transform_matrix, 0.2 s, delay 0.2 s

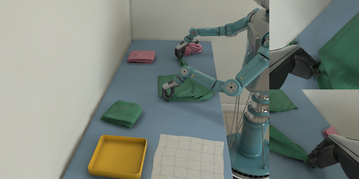R 555 -395 38, 0 0 -100, 95 32 0, 0, tips 15 37 126, 21 50 125, 8 51 126. L 603 180 16, 0 1 -100, -100 -10 0, 0, tips 15 -38 125, 22 -51 126, 5 -51 125. Base. Camera 509 1650 966, 18 -84 -52, -98 -18 -4
right matrix: -0.322 0.947 -0.005 0.555 0.947 0.322 0.000 -0.395 0.001 -0.004 -1.000 0.038; gripper: 0.000; thumb: 0.015 0.037 0.126; index: 0.021 0.050 0.125; middle: 0.008 0.051 0.126
left matrix: 0.099 -0.995 -0.002 0.603 -0.995 -0.099 0.006 0.180 -0.006 0.001 -1.000 0.016; gripper: 0.000; thumb: 0.015 -0.038 0.125; index: 0.022 -0.051 0.126; middle: 0.005 -0.051 0.125
base: 0.000 0.000 0.000

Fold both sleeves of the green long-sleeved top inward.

right matrix: -0.305 0.952 -0.005 0.554 0.952 0.305 0.000 -0.394 0.001 -0.004 -1.000 0.037; thumb: 0.020 0.077 0.106; index: 0.019 0.026 0.113; middle: 0.005 0.039 0.119
left matrix: 0.125 -0.992 -0.002 0.602 -0.992 -0.125 0.006 0.187 -0.006 0.001 -1.000 0.018; thumb: 0.020 -0.076 0.105; index: 0.018 -0.026 0.113; middle: 0.005 -0.039 0.119
